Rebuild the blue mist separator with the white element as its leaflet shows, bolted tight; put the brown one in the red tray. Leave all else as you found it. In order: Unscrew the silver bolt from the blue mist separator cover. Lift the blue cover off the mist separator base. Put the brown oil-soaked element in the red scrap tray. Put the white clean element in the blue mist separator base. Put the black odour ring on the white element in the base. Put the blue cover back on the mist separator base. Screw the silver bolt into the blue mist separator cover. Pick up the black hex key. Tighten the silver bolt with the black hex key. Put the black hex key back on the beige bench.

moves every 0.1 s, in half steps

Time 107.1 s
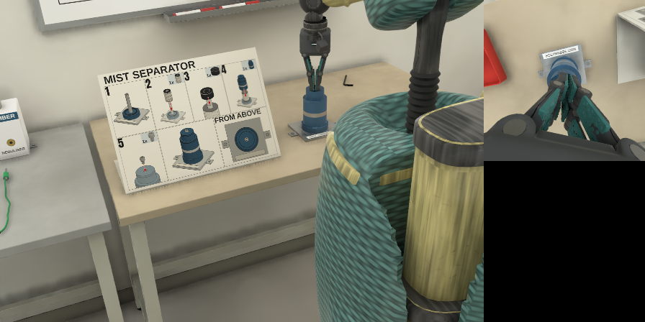C529 R542638602500600500403500525003e654555566

R499500498500614500500
R499500498500614500500
R499500498500616500500
R499500498500620500500
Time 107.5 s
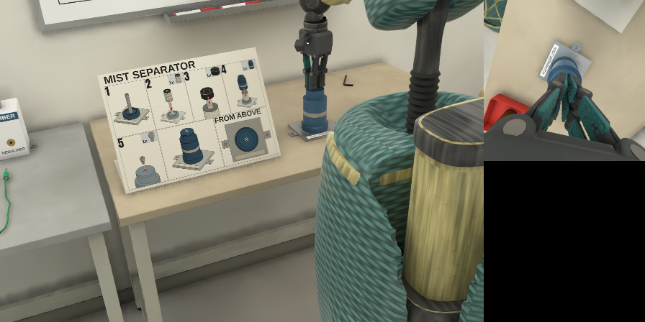C529 R542638602500600500454500589005e648544558

R499500498500610500500
R499500498500570500500e475470474
hold
hold
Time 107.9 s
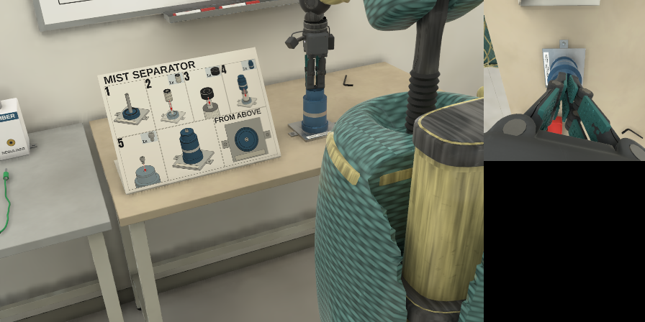C529 R542638602500600500492500600005e643537552

R499500498500504500516
hold
hold
hold
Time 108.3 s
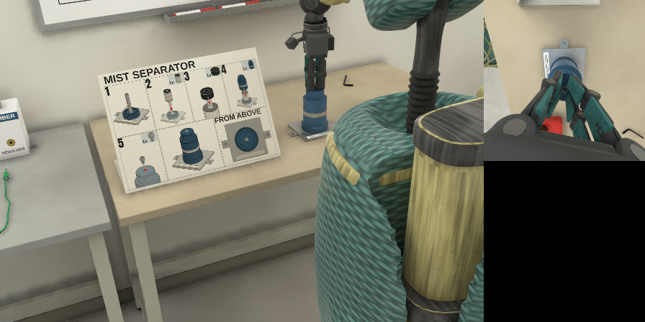C529 R542639602500600500493500600018e643537552

hold
R500492500
R500482500500498500500
R504470509500488500500
R509460523502472500495
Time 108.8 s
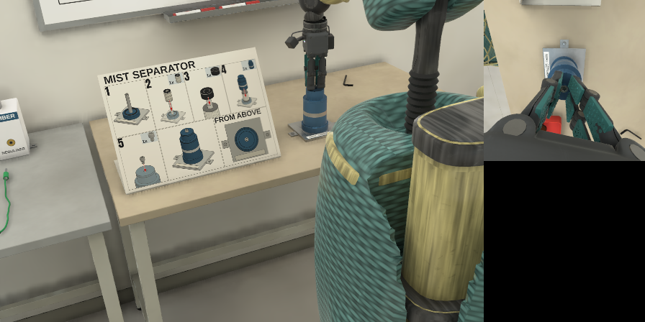C529 R542637603500600500489500599020e644537553

R515468539502450499500
R520490556503430497500
R522502565503420497500
R524504563503416497500
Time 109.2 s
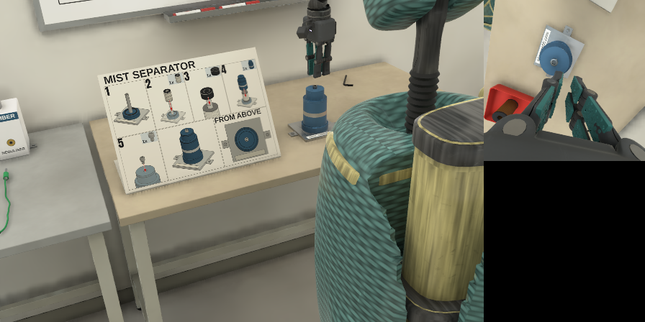C529 R546633614500600502445499583016e650545559

R524508561503414497500
R524514563503414495500
R523518561503416495500
R521520558503416495500
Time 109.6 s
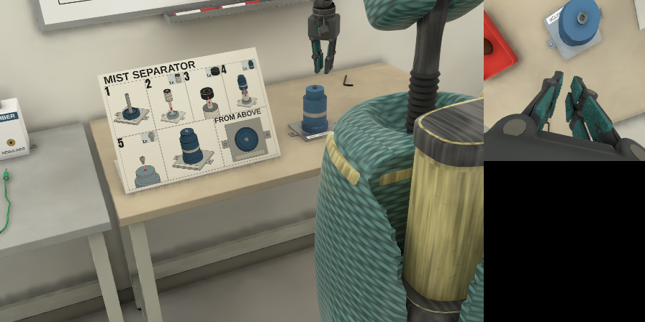C529 R551635627501600504406500534016e654556567

R523524559503416495500
R523526559504416493500
R523526559504416493500
R521522558504414493500
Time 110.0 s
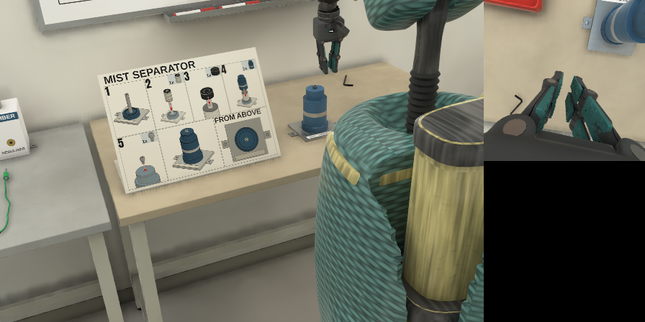C529 R556640640502600507404504472016e657566573

R521524558502416490500
R521524558502416490500
R521524558502416490500
R523522559502416490500
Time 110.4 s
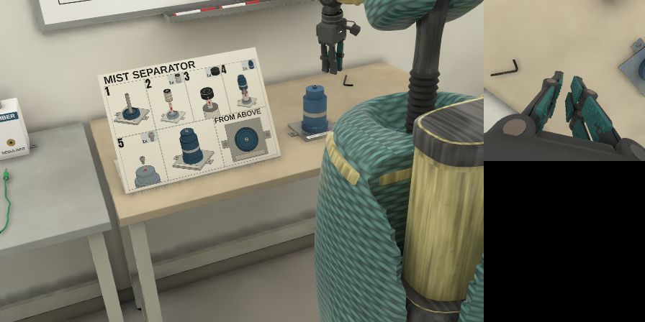C529 R561645653503599510439509421016e657575578

R523524559502414490500
R523526561503412488500
R523524561503412488500
R523524561501412486500
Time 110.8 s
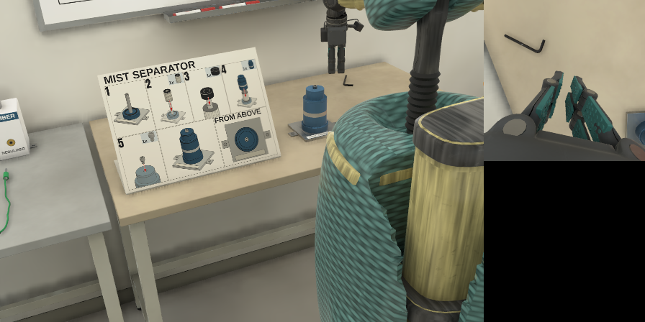C529 R566651666503599513500513401016e657582582

R524524563501412486500
R522524563501412486500
R524524563502412484500
R523524561502412484500
